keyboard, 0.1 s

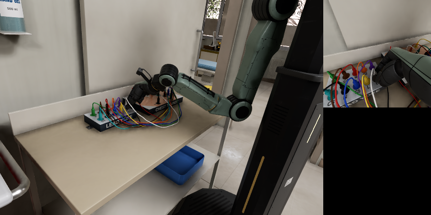R -124 360 831, -56 82 -11, -20 0 98, 0, tips 18 44 148, 22 68 150, 8 52 85, -13 49 75. Base. Camera 424, 4 40 92, 100 -9 0

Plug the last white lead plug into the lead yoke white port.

> middle 0 0 -1 ring 0 0 -1
